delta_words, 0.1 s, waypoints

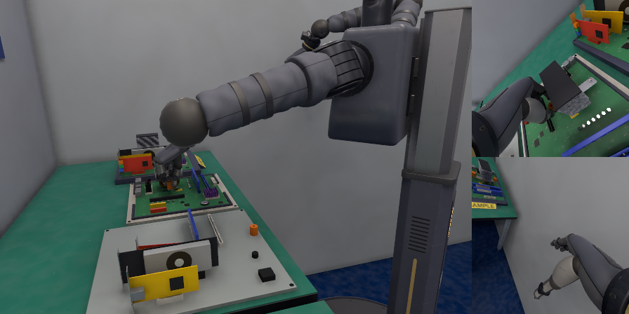R 240 95 1417, 0 100 0, -80 0 60, 96, tips 15 -12 123, 21 106 124, 4 106 125, -13 107 122, -28 104 102. L -208 347 922, 0 100 0, 98 0 17, 0, tips 8 -37 124, 23 -59 126, 6 -45 70, -10 -41 63, -22 -41 56. Base. Camera 388, -1 29 96, 100 3 0

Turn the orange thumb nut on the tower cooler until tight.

R up 1 L near 1 tipaway 0 open 1t507479494i497519492m500500500r500500500l501500499 B500500501
